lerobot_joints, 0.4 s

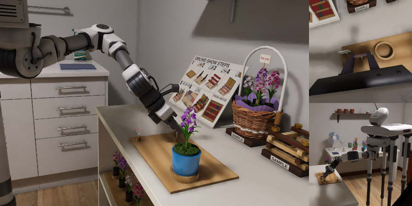R joints -18 102 106 130 135 74 -103, 642 -305 61, 62 -25 -74, -37 -93 0, 36. Torso joints 625. Base. Camera -28 -829 398, 69 66 -28, 70 -71 6
{"j1.pos": -18.3, "j2.pos": 102.3, "j3.pos": 106.3, "j4.pos": 130.1, "j5.pos": 134.9, "j6.pos": 74.1, "j7.pos": -102.9, "grip.pos": 32, "t1.pos": 625.3, "forward.pos": 0.0, "left.pos": 0.0, "turn_left.pos": 0.0}

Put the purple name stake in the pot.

{"j1.pos": -10.2, "j2.pos": 104.5, "j3.pos": 100.9, "j4.pos": 134.8, "j5.pos": 127.8, "j6.pos": 82.8, "j7.pos": -108.6, "grip.pos": 30, "t1.pos": 624.9, "forward.pos": -0.1, "left.pos": 0.0, "turn_left.pos": 0.0}
